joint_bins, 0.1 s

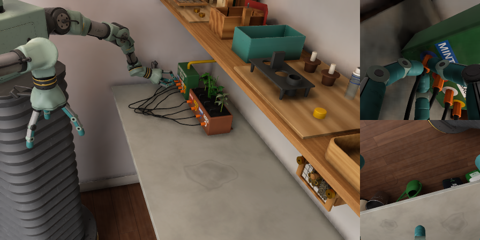R joints 107 35 -96 124 -109 103 146, 385 -121 1151, 0 0 -100, 0 100 0, 142, tips 0 -82 147, 71 41 147, -71 41 147. L joints 13 72 -110 47 -33 -59 40, 204 866 842, 61 68 -41, 28 30 91, 8, tips 0 20 147, 8 1 142, -8 0 143. Torso joints 490. Base. Camera 1094 -658 1765, -39 73 -56, 85 51 7

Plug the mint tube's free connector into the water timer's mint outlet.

128 128 128 128 128 128 128 255 128 128 128 128 128 128 128 128 128 128 128 128 128 128 128 128 91 128 133 128 138 122 129 118 122 129 128 128 128 128
